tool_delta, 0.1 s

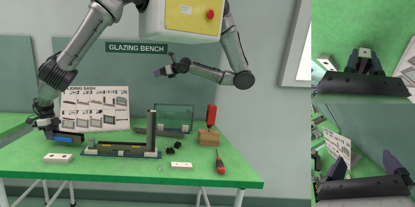R 37 89 1074, -76 34 55, 59 0 81, 94. L -521 406 780, 16 99 -3, 17 0 99, 30. Base. Camera 455, 1 26 96, 100 -4 0

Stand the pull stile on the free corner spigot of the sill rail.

R500500500 L500500497500501500470 B500500500
